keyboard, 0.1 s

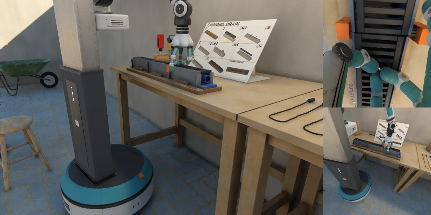R 97 161 1049, 0 100 0, 95 0 -30, 7, tips 0 -11 133, 89 -29 145, 8 9 133, -8 9 133, -89 -29 145. Base. Camera 1100, 0 34 94, 100 1 0

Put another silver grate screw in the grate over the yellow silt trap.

> a1 r1 z9 thumb 0 -2 0 index 6 -2 -5 middle 2 3 0 ring -1 3 0 little -6 -2 -4
